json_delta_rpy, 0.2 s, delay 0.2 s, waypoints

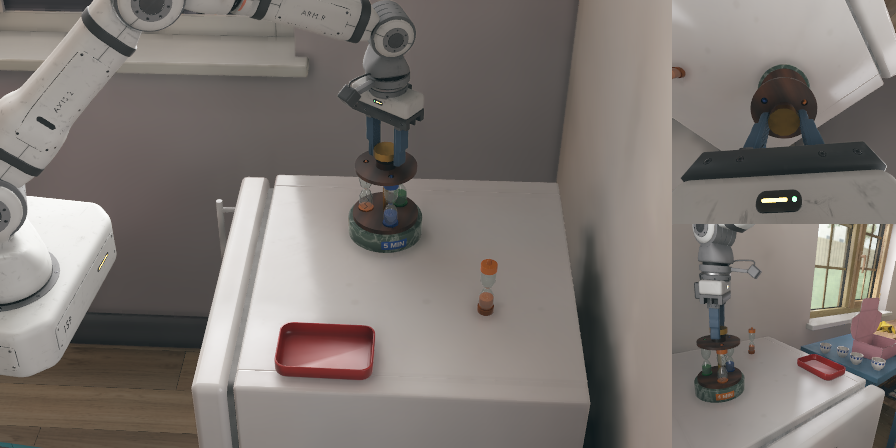R 621 284 159, 0 0 -100, -87 49 0, 41. Camera 843 -1229 1174, -16 78 -60, 98 19 -2

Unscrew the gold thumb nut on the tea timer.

{"arm": {"position": {"x": -0.7, "y": -1.2, "z": -0.1}, "rotation": {"roll": -0.4, "pitch": 0.3, "yaw": 50.3}, "grip": 0.27}}
